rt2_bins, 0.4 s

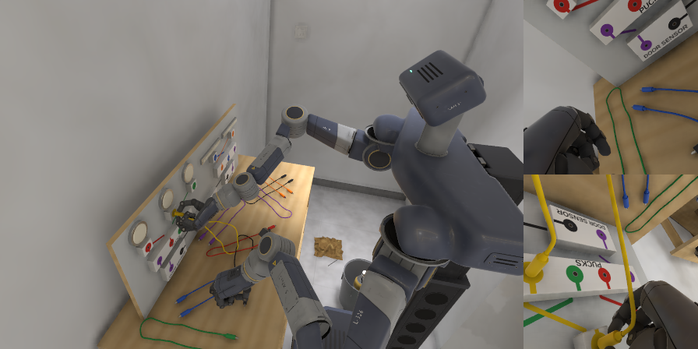R 681 68 256, 100 8 4, -3 71 -70, 4, tips 15 32 107, 18 58 109, 6 45 63, -10 43 55, -23 42 51. L 455 237 144, -2 13 -99, -98 -18 0, 11, tips 17 -28 106, 17 -66 108, 6 -43 74, -10 -40 66, -22 -39 60. Base. Camera 301 626 878, 16 -79 -59, -98 -21 2

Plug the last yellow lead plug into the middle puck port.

0 112 129 128 128 128 128 224 130 126 127 128 134 128 128 126 134 128 126 134 129 127 131 128 128 128 128 128 128 225 128 128 128 128 128 128 128 128 128 128 128 128 128 128 128 128 128 128
